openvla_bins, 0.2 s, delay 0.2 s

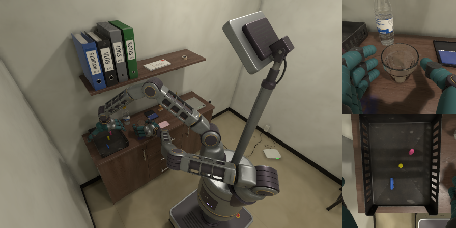R -562 173 1547, -23 54 81, 82 -35 46, 202, tips 0 -150 209, 37 147 215, 0 148 215, -37 148 215. L -289 112 1730, -67 -17 72, 71 -44 56, 114, tips 0 72 232, 37 -70 234, 0 -70 234, -37 -70 234. Camera 1263, 2 -76 -65

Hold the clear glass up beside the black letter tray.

128 128 128 128 128 128 255 128 128 128 128 128 128 128 128 128 128 128 128 128 128 128 128 128 128 108 128 123 128 128 133 128 128 133 128 128 133 128
